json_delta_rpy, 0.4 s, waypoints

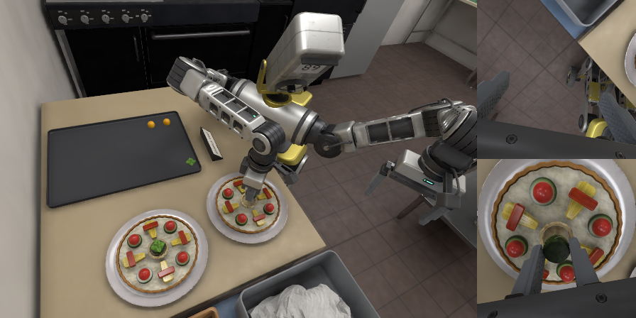R 356 109 77, 0 1 -100, 98 21 0, 31. L 292 413 235, 0 0 -100, 0 -100 0, 110. Base. Camera 772 232 675, -61 -27 -74, -54 83 14

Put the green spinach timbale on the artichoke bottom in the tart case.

{"right": {"position": {"x": 0.1, "y": -1.5, "z": -17.7}, "rotation": {"roll": -0.2, "pitch": 0.0, "yaw": -0.8}, "grip": 0.27}, "left": {"position": {"x": -0.1, "y": 0.3, "z": 0.1}}, "base": {"forward": 0.1, "left": -0.2, "turn_left": 0.0}}
